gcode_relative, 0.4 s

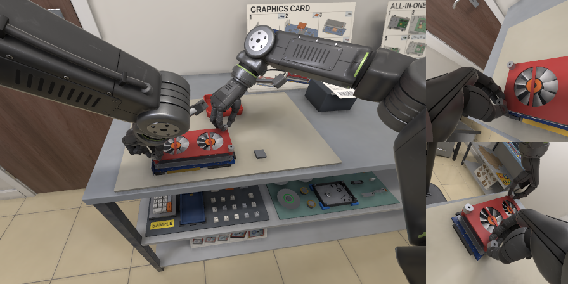R 511 -98 67, -1 0 -100, -37 93 0, 8, tips 12 29 105, 20 50 105, 5 50 106, -8 34 50, -18 33 46. L 431 81 67, 0 0 -100, -71 -70 0, 8, tips 13 -30 104, 20 -50 105, 5 -51 105, -8 -34 51, -17 -33 46. Base. Camera 135 -12 386, 70 -10 -71, -14 -99 0

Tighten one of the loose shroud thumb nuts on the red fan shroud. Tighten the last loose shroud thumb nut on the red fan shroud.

T1 G91 G1 X-0.5 Y-0.5 Z-0.1 A0.0 B-0.4 C-4.0 S0.0
T1 M100 (ring) -0.3 1.6 -2.8
T1 M100 (little) -0.4 1.1 -2.3
T2 G91 G1 X-0.3 Y0.9 Z-0.2 A0.0 B0.1 C-4.0 S0.0
T2 M100 (thumb) -0.9 -3.6 -1.1
T2 M100 (index) -0.2 1.4 -0.5
T2 M100 (middle) 0.2 2.1 -0.2
T2 M100 (ring) 0.1 -0.3 -2.1
T2 M100 (little) -0.2 -1.1 -1.7
